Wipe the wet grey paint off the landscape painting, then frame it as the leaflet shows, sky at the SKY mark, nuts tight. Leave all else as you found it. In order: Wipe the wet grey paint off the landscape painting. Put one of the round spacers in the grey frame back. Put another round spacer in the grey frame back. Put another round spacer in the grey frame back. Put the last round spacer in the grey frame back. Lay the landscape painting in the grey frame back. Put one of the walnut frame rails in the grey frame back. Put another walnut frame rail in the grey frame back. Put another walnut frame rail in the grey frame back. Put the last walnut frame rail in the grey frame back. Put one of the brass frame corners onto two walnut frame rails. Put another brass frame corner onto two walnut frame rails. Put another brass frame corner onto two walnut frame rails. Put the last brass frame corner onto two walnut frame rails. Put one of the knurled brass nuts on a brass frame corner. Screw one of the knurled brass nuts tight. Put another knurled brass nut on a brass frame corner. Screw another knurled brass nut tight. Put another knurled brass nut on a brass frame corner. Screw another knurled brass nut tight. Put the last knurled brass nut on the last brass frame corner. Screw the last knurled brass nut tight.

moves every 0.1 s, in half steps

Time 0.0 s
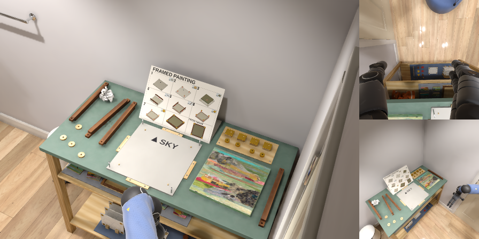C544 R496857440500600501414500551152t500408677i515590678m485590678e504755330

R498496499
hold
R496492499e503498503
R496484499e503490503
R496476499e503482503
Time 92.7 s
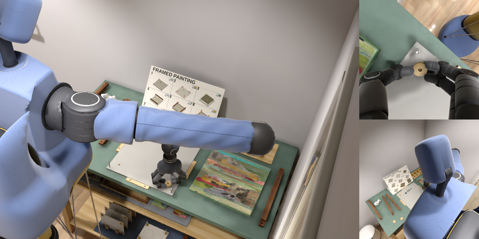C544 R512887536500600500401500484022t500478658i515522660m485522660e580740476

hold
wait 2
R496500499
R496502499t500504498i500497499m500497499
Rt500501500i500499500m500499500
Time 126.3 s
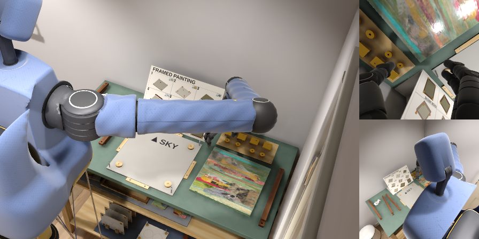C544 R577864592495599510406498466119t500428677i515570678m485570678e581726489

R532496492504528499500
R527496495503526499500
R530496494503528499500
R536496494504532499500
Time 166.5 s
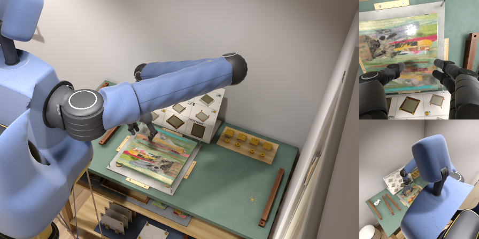C544 R480859590500600500418500558069t500453676i515545678m485545678e563723546

R539508535e513498481
R529506527e508496488
R528504529
R535506534
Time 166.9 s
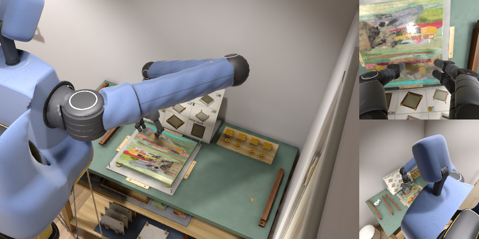C544 R487861597500600500418500558069t500453676i515545678m485545678e564722544

R537508534500498500500
R534506531
R524504523
R517502519
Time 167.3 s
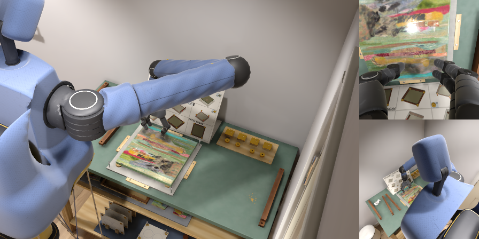C544 R494862603500600500418500557069t500453676i515545678m485545678e565723543

R522502523e501498498
R530504530e500496500
R535506534
R534508531
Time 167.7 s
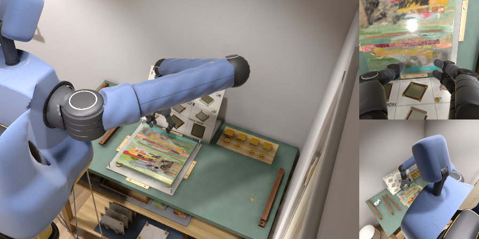C544 R501864610500600500418500557069t500453676i515545678m485545678e565723543

R527502525
R521504518
R522504521
R528504529
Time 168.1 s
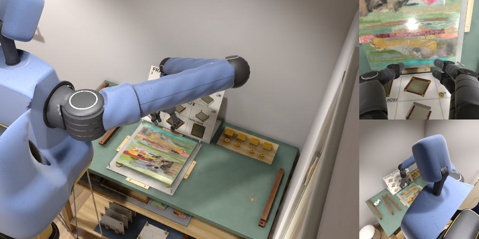C544 R506865615500600500418500557069t500453676i515545678m485545678e565723543

R537506539e494504511
R544508543e494502511
R545508541501498498500e495504509
R537508532e495506509
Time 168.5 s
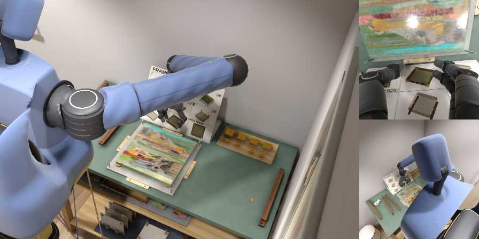C544 R516868623500600499417500556069t500453676i515545678m485545678e563724546

R527504525e495506509
R519502517e495502507
Re499504502
R499498502
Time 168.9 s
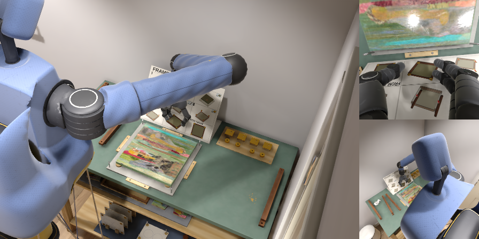C544 R519869627500600500417500556069t500453676i515545678m485545678e563723547

hold
hold
hold
hold
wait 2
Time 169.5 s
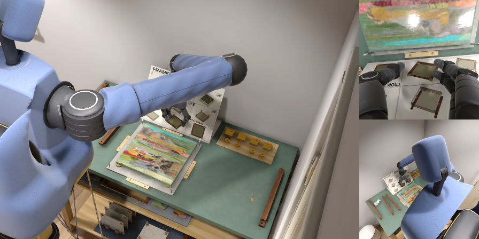C544 R519869627500600500417501556069t500453676i515545678m485545678e563724547

hold
R497496501
hold
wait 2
R489514494
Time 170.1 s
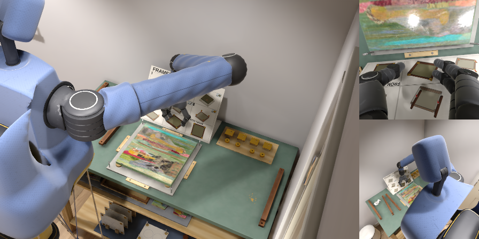C544 R519869627500600500417500556069t500453676i515545678m485545678e563724547

R482530490
R479540488
R482540490501500503500
R488538492
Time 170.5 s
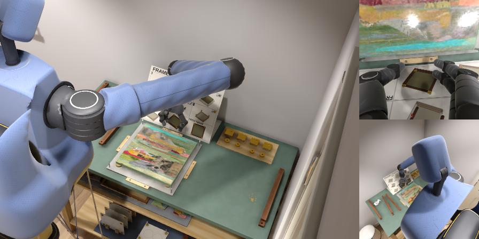C544 R516878625499600500417500556069t500453676i515545678m485545678e562729548

R494532494e494524506
R496522494e493516508
R494512492m500501501
R491508484
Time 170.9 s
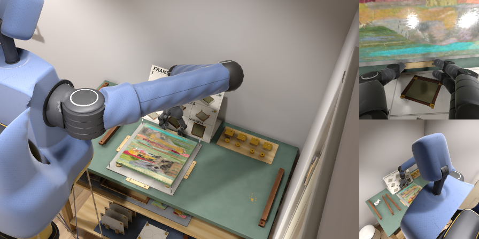C544 R515882623499600500417499556069t500453676i515545678m485546678e561732548

R489498483
R489496483
R492496487
R493496491
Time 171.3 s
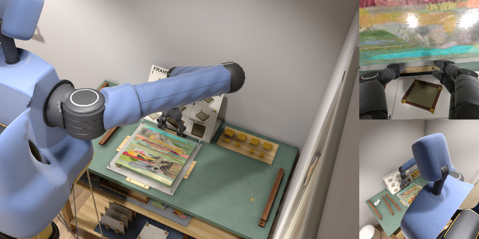C544 R514882620499600500417499556070t500453676i515546678m485546678e562733547

hold
R497492501
R499486502
R499484502
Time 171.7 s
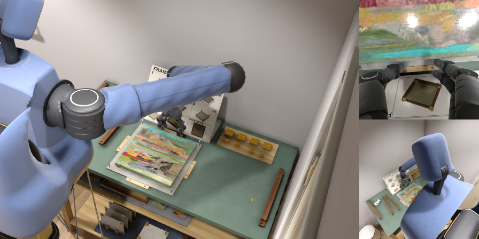C544 R514881621499600500417499556070t500453676i515546678m485546678e562732546

R499484502
R499470502
R499454497501502498500e506472494
R503446486501510498500
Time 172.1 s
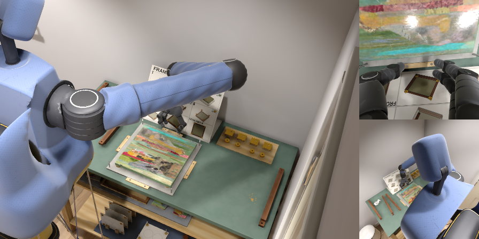C544 R514874621500600501418499557070t500453676i515546678m485546678e563729545

R508448471498520499500
R518458449498536499500
R524476432500546500500
R523488436500544500500
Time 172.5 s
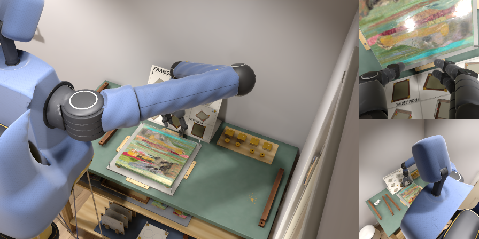C544 R519867610500600501436499577070t500453676i515546678m485546678e569725534

R517494451499536502500e519500454
R513498458497532501500e513504462
R514498456498532499500e515506457
R513498452500534500500
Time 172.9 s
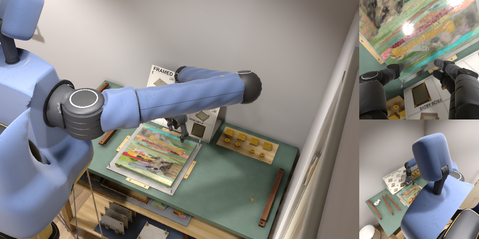C544 R522867602500600500454500589070t500453676i515546678m485546678e573725525

R516498450500534500500
R518494455500532500500
R515498457498528499500
R513498458498530499500
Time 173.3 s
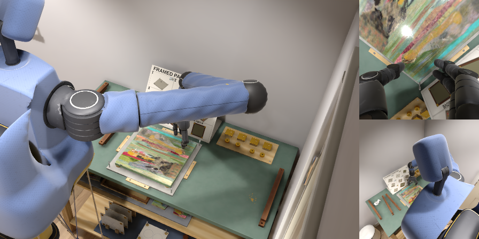C544 R527867591500600500478500598070t500453676i515546678m485546678e577727514

R510498459500530500500
R510496465500526500500e510498459
R509496469500520500500
R510498465498524499500
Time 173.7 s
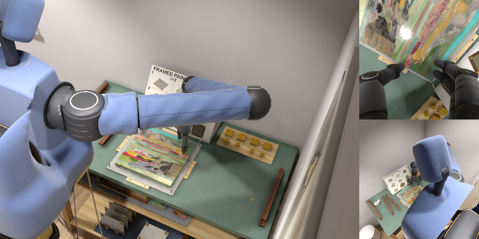C544 R529867584499600500496500600070t500453676i515546678m485546678e579727506

R513498458498530499500
R515498457500530500500
R514496460500526500500
R510496467500522500500
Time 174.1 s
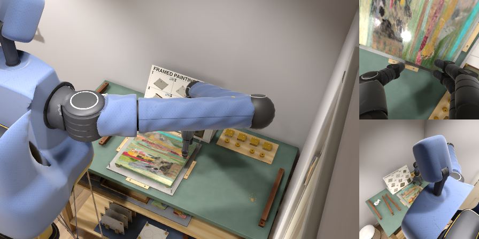C544 R533867576499600500517500599070t500453676i515546678m485546678e580728496

R506498470500522500500
R512500460500528500500
R518502449500538500500e503498444
R520502443501540498500e502496441
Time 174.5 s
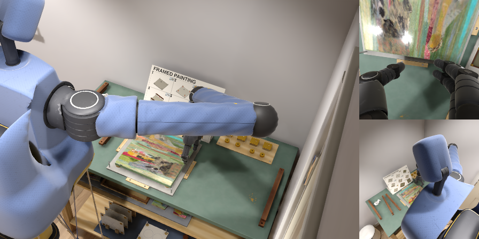C544 R536868567499600500539500592070t500453676i515546678m485546678e581728486

R516502448501536498500e502502441
R511502457500528500500
R510500472500520500500
R505498487498510499500
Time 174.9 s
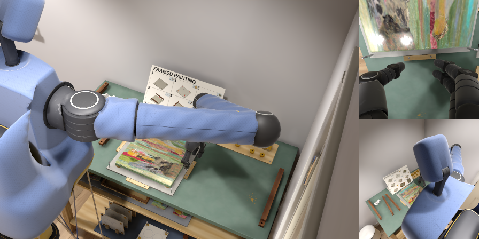C544 R540869559500600501555500583070t500453676i515546678m485546678e582728476

R499500496498504499500
hold
R496496499
hold
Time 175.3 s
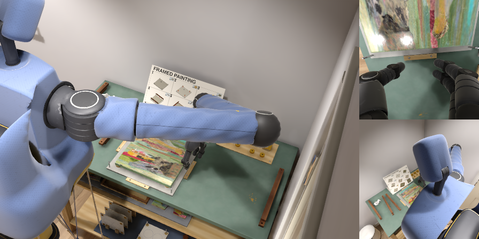C544 R539869559500600500556500583070t500453676i515546678m485546678e582728476

hold
hold
hold
R492516506
R486536510
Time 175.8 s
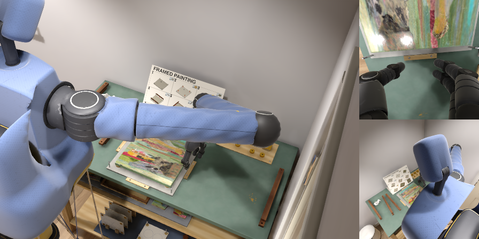C544 R539870559500600500556500583070t500453676i515546678m485546678e582729477

R486546510
R488542509
R490536503
R493530502e499514510
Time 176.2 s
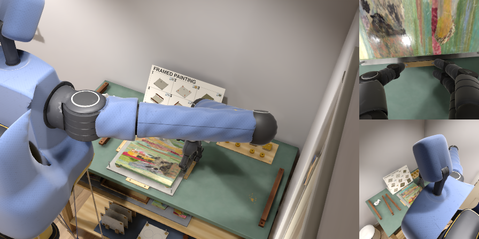C544 R537879561500600500556500583070t500453676i515546678m485546678e581734483

R491518501e499508508
R488508504e499506508
R485500507e501500509
R485498505e499502508
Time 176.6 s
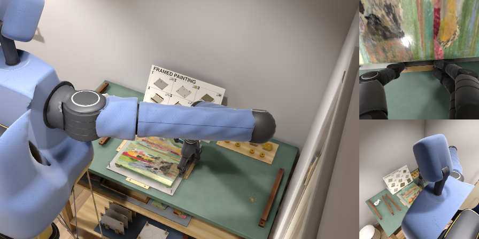C544 R535883562500600500556500583070t500453676i515546678m485546678e581735486

R490496503
R494496500
R498490499
R501486498
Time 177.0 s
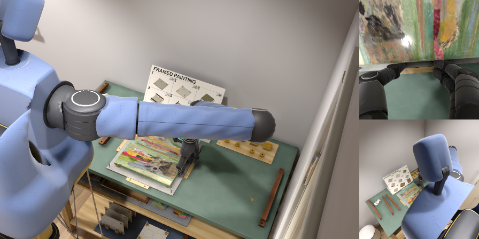C544 R535882562500600500556500583070t500453676i515546678m485546678e581735486

R501484498
R499484497
R499470497
R497454501500498500500
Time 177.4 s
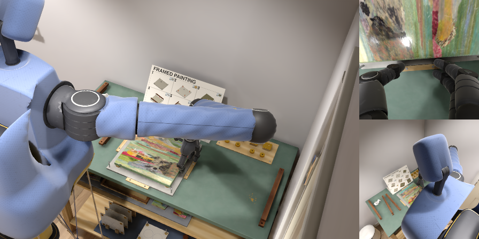C544 R535878562500600500556500583070t500453676i515546678m485546678e581733484

R496446511500490500500
R490450528500480500500e502474518
R484460552500464500500
R480474569498452499500
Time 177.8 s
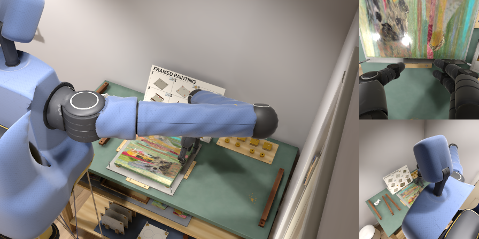C544 R533869568500600501543499590070t500453676i515546678m485546678e581729488

R481486565498456499500
R484494550498464499500
R488496540500468500500
R485496541502468501500
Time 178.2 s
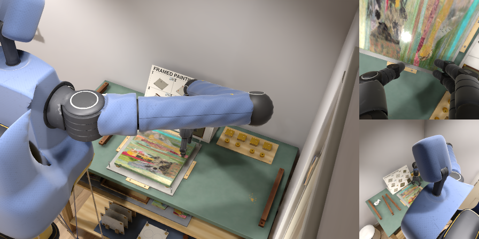C544 R531867580500600500516500599070t500453676i515546678m485546678e580728500

R484496545502466501500
R484496550500466500500e489494554
R486496546501468498500e488494551
R487496542501470498500e488498545
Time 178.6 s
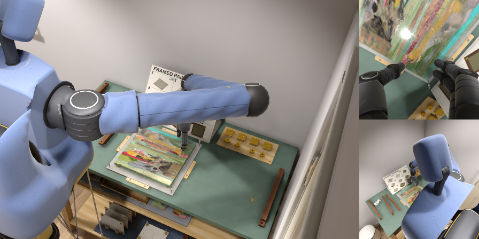C544 R528867590500600500491500600070t500453676i515546678m485546678e577727511

R486498540500470500500e491500537
R488496540500472500500e490496539
R488496534500476500500
R490496528500480500500
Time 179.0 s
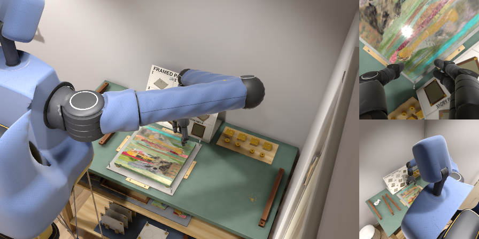C544 R526867598500600500472500596070t500453676i515546678m485546678e575726520

R488496534502476501500
R486498540503470499500
R485498541501468498500
R488498540500472500500
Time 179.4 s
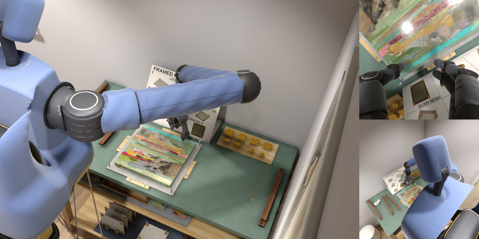C544 R523867606500600500453500588070t500453676i515546678m485546678e572726527

R489496532500478500500
R491496526500480500500e487496529
R487498538500472500500e483494541
R484500552502462501500e475494553
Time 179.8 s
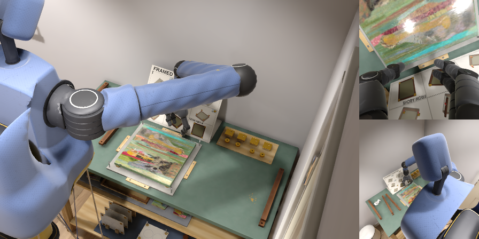C544 R522867613499600500438500578070t500453676i515546678m485546678e569724535

R482504555501460498500
R485498554503464499500
R485506537500472500500
R491500526500480500500
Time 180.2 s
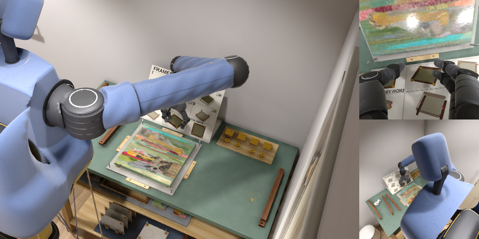C544 R519869624500600500420500560070t500453676i515546678m485546678e564724545

R493498513
hold
hold
hold
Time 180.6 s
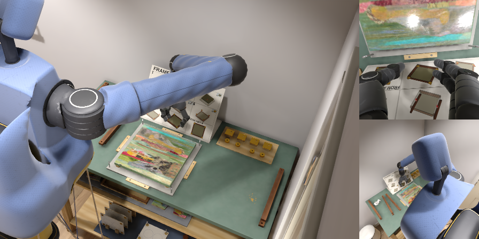C544 R518869626500600500417500556070t500453676i515546678m485546678e563724547

hold
R490514492
R484532486
R481544483503498499500
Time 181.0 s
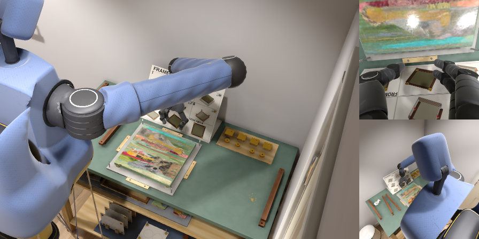C544 R516873624500600500417500556070t500453676i515546678m485546678e563726547

R486540486503498499500e496526505
R491538488
R493530495
R496520494
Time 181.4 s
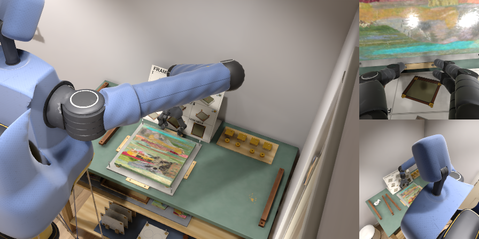C544 R515881622500600500417500556070t500453676i515546678m485546678e562731548

R494510492
R494502487
R492498487
R493498491
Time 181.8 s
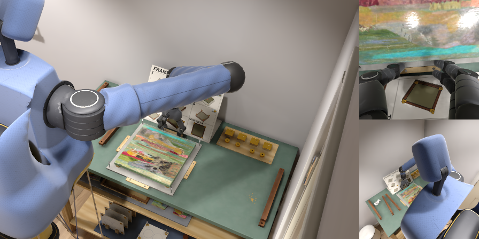C544 R514882620500600501417500556070t500453676i515546678m485546678e562732547

hold
R497492501
R499486502
R499484502
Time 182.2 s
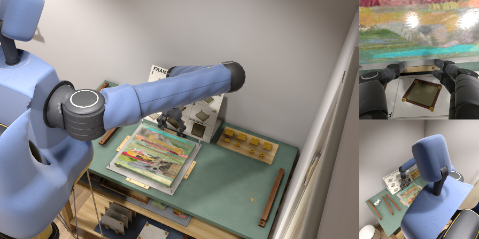C544 R514881620500600500417500556070t500453676i515546678m485546678e562732547

R499482502
R497470503
R491456501t500504500i500496500m500496500e503474499
R478446503t500512500i500488500m500488500
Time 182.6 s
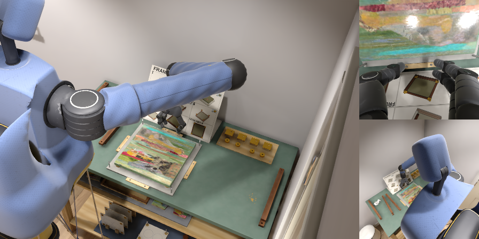C544 R513875621500600501417500556066t500455676i515544678m485544678e563728546

R463444504t500512500i500488500m500488500
R435450509t500512500i500488500m500487500
R415462512t500503499i500497499m500497499e473488546
R411476511t500511498i500491498m500491498
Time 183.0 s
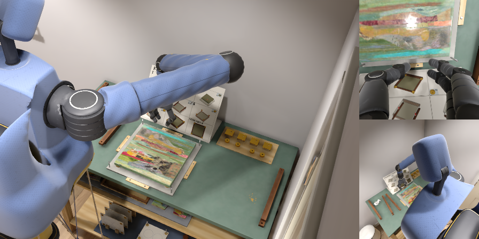C544 R500866623500600501417500556043t500467676i515532678m485532678e560724551

R422486510t500502499i500497499m500497499
R440494506t500508499i500493499m500493499
R456496505t500499501i500500501m500500501
R452498504t500497501i500501501m500501501
